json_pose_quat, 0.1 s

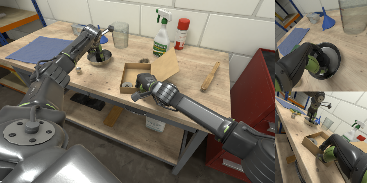R 462 343 35, 11 44 -89, 52 74 43, 11, tips 15 29 125, 20 54 126, 4 56 125, -13 50 121, -28 52 109. L 534 692 39, 17 -4 -98, -25 -97 -1, 54, tips 15 -11 125, 24 -80 125, 6 -80 125, -10 -43 56, -22 -42 50. Camera 87 55 505, 55 43 -72, 62 -79 0
{"right": {"position": [0.462, 0.343, 0.035], "rotation": [0.008, -0.276, -0.932, -0.234], "gripper": 0.011, "thumb": [0.015, 0.029, 0.125], "index": [0.020, 0.054, 0.126], "middle": [0.004, 0.056, 0.125], "ring": [-0.013, 0.050, 0.121], "little": [-0.028, 0.052, 0.109]}, "left": {"position": [0.534, 0.692, 0.039], "rotation": [0.009, 0.988, -0.127, 0.087], "gripper": 0.054, "thumb": [0.015, -0.011, 0.125], "index": [0.024, -0.080, 0.125], "middle": [0.006, -0.080, 0.125], "ring": [-0.010, -0.043, 0.056], "little": [-0.022, -0.042, 0.050]}}

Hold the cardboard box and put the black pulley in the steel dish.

{"right": {"position": [0.461, 0.343, 0.044], "rotation": [0.008, -0.275, -0.932, -0.236], "gripper": 0.049, "thumb": [0.015, 0.008, 0.123], "index": [0.020, 0.083, 0.122], "middle": [0.004, 0.072, 0.125], "ring": [-0.014, 0.077, 0.121], "little": [-0.029, 0.076, 0.110]}, "left": {"position": [0.533, 0.692, 0.049], "gripper": 0.084, "thumb": [0.015, 0.004, 0.125], "index": [0.024, -0.096, 0.125], "middle": [0.006, -0.096, 0.125], "ring": [-0.010, -0.042, 0.060], "little": [-0.022, -0.041, 0.054]}}
